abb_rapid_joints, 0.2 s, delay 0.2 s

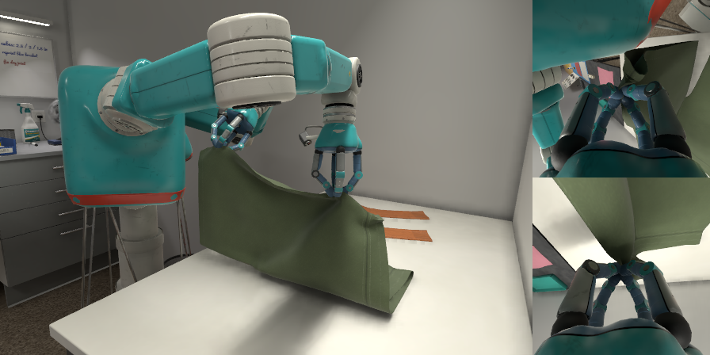R joints 69 82 -59 115 93 -102 69, 393 -398 1021, -7 -20 -98, 93 -36 1, 2, tips 0 -9 120, 6 0 118, 0 6 119, -8 0 119. L joints 76 -2 -48 88 107 -84 0, 203 -173 1083, -65 -41 -64, -3 85 -52, 5, tips 0 10 120, 5 0 117, 0 -8 118, -8 0 119. Torso joints 454. Base. Camera 105 -941 1177, 26 94 -21, 96 -26 2
T_ROB_R: MoveAbsJ [69.3,82.3,-59.0,114.6,93.0,-102.0,69.0], vmax, fine, tool0;
T_ROB_R: g_MoveTo 1.7;
T_ROB_R: Set_thumb [0.0,-8.8,119.8];
T_ROB_R: Set_index [5.5,0.0,118.2];
T_ROB_R: Set_middle [0.0,6.3,118.5];
T_ROB_R: Set_ring [-8.3,0.0,118.9];
T_ROB_L: MoveAbsJ [76.3,-1.7,-48.1,88.4,106.9,-84.3,0.1], vmax, fine, tool0;
T_ROB_L: g_MoveTo 4.8;
T_ROB_L: Set_thumb [0.0,10.3,119.7];
T_ROB_L: Set_index [4.9,0.0,116.9];
T_ROB_L: Set_middle [0.0,-7.9,117.9];
T_ROB_L: Set_ring [-8.2,0.0,119.2];
Set_torso [453.7];
Set_base [0.0,0.0,0.0];

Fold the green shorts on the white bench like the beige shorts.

T_ROB_R: MoveAbsJ [69.4,82.2,-59.0,114.3,93.0,-102.1,69.0], vmax, fine, tool0;
T_ROB_R: g_MoveTo 0.0;
T_ROB_R: Set_thumb [0.0,10.3,105.7];
T_ROB_R: Set_index [-19.5,0.0,97.8];
T_ROB_R: Set_middle [0.0,-18.8,97.7];
T_ROB_R: Set_ring [18.3,0.0,97.9];
T_ROB_L: MoveAbsJ [76.3,-1.5,-47.9,88.5,107.1,-84.5,0.0], vmax, fine, tool0;
T_ROB_L: g_MoveTo 0.0;
T_ROB_L: Set_thumb [0.0,-8.7,105.8];
T_ROB_L: Set_index [-17.8,0.0,99.0];
T_ROB_L: Set_middle [0.0,16.5,98.6];
T_ROB_L: Set_ring [17.8,0.0,98.0];
